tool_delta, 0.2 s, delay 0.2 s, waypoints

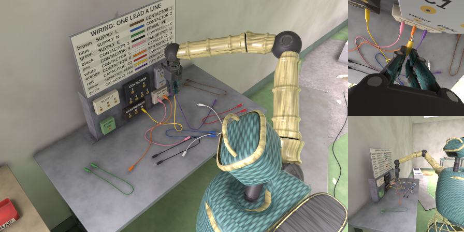R -11 1026 1184, -3 100 4, 74 0 68, 10. Base. Camera 1193, 0 72 70, 100 0 0

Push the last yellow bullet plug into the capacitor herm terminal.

R523499501500500500490 B500500500
